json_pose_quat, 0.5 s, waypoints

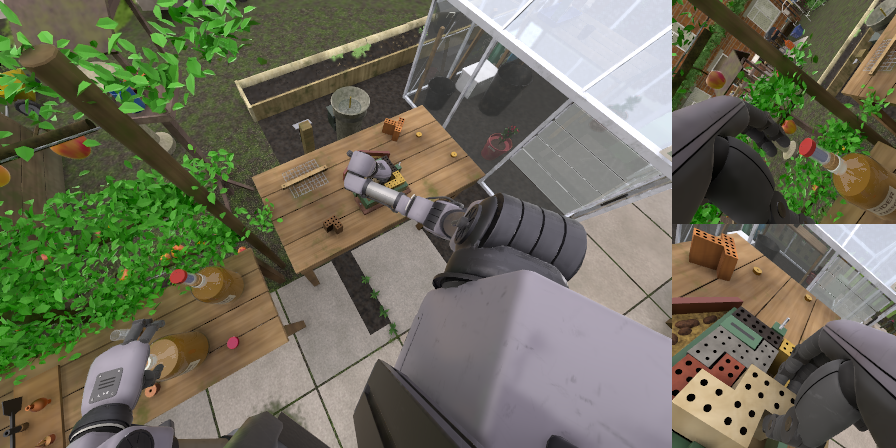R 307 -586 138, 2 -1 -100, -51 -86 0, 25, tips 15 26 124, 22 66 125, 5 66 126, -12 43 56, -28 40 51. L 480 200 422, 34 -2 -94, -63 74 -24, 72, tips 15 -4 124, 24 -90 126, 5 -90 125, -11 -40 66, -27 -38 59. Base. Head -60 69. Camera 188 -48 954, 18 -31 -93, -87 -50 0
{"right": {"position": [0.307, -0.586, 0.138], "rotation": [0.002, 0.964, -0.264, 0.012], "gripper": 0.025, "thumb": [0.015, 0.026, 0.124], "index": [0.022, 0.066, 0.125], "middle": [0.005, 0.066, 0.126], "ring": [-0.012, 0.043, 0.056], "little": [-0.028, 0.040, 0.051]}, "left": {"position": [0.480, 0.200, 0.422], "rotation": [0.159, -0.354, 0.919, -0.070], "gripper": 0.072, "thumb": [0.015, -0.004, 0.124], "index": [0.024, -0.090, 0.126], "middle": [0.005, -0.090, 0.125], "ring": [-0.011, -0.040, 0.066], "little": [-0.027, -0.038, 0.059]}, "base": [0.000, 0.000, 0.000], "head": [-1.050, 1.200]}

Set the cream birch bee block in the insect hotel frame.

{"right": {"position": [0.307, -0.587, 0.132], "rotation": [0.002, 0.964, -0.264, 0.013], "gripper": 0.010, "thumb": [0.018, 0.054, 0.114], "index": [0.021, 0.052, 0.121], "middle": [0.005, 0.051, 0.120], "ring": [-0.012, 0.043, 0.055]}}
